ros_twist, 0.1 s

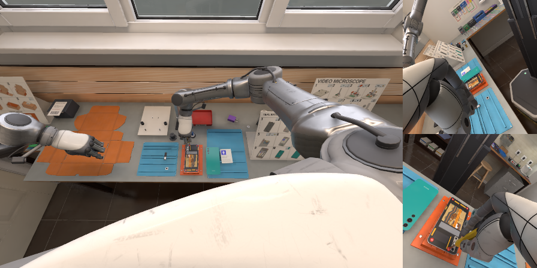R 504 -71 114, 0 4 -100, -92 40 2, 4, tips 17 38 134, 26 58 135, 8 59 135, -11 38 70. L 452 300 272, -6 -16 -98, 31 94 -17, 0, tips 23 -48 87, 19 -52 135, 6 -47 80, -11 -44 71. Base. Head -18 60. Camera 120 -19 829, 47 -16 -87, -31 -95 0

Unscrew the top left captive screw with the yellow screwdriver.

right_twist: {linear: {x: -0.003, y: -0.007, z: -0.001}, angular: {x: -0.03, y: -0.05, z: 1.90}}
right_gripper: {position: 0.000}
right_thumb: {thumb_x: 0.000, thumb_y: 0.000, thumb_z: 0.000}
right_index: {index_x: 0.000, index_y: 0.000, index_z: 0.000}
right_middle: {middle_x: 0.000, middle_y: 0.000, middle_z: 0.000}
right_ring: {ring_x: 0.000, ring_y: 0.000, ring_z: 0.000}
left_twist: {linear: {x: 0.000, y: 0.000, z: 0.000}, angular: {x: 0.00, y: 0.00, z: 0.00}}
left_gripper: {position: 0.000}
left_thumb: {thumb_x: 0.000, thumb_y: 0.000, thumb_z: 0.000}
left_index: {index_x: 0.000, index_y: 0.000, index_z: 0.000}
left_middle: {middle_x: 0.000, middle_y: 0.000, middle_z: 0.000}
left_ring: {ring_x: 0.000, ring_y: 0.000, ring_z: 0.000}
cmd_vel: {linear: {x: 0.000, y: 0.000}, angular: {z: 0.00}}
head: {pan: 0.00, tilt: 0.00}
